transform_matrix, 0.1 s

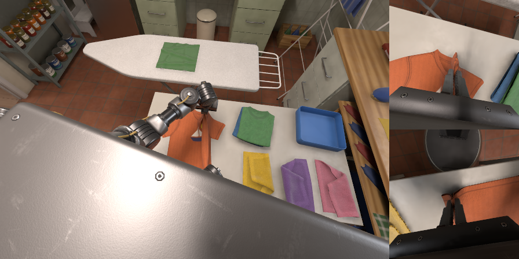R 229 16 827, 5 2 -100, -30 95 0, 6. L 573 143 869, 25 5 -97, 22 -98 0, 7. Base. Camera 108 22 1620, 41 16 -90, 36 -93 0
right matrix: -0.954 -0.297 0.048 0.229 -0.296 0.955 0.019 0.016 -0.052 0.004 -0.999 0.827; gripper: 0.006
left matrix: 0.943 0.218 0.251 0.573 0.211 -0.976 0.053 0.143 0.257 0.003 -0.966 0.869; gripper: 0.007
base: 0.000 0.000 0.000

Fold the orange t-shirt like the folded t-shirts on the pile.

right matrix: -0.955 -0.288 0.064 0.225 -0.287 0.957 0.025 0.026 -0.069 0.005 -0.998 0.840; gripper: 0.007
left matrix: 0.941 0.218 0.259 0.572 0.210 -0.976 0.056 0.149 0.265 0.002 -0.964 0.878
